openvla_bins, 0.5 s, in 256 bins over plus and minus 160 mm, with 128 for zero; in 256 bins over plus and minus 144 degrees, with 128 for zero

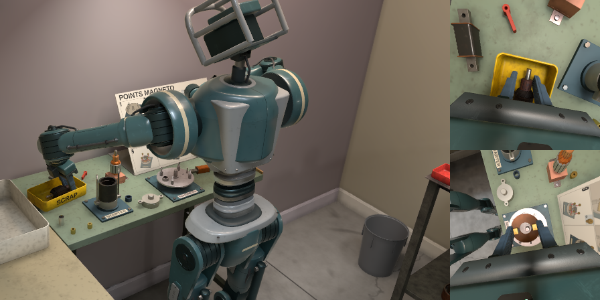R -185 -10 1955, -37 90 21, -63 -42 65, 47. L -550 124 1907, 9 75 66, 78 36 -51, 32. Base. Camera 1891, 11 -88 -46

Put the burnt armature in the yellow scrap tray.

128 128 128 128 128 128 87 129 119 123 128 128 128 75 128 128 128
